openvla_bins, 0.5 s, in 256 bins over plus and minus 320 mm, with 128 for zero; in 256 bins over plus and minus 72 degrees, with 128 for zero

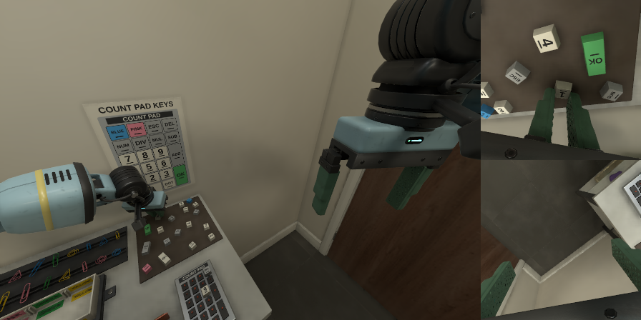R 174 61 235, 0 87 49, -100 4 -8, 110. L -296 191 574, -4 63 78, -100 3 -7, 15. Base. Camera 473, 0 -87 -49

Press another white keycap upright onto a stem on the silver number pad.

128 128 128 128 128 128 255 132 123 119 129 124 126 28 128 128 128
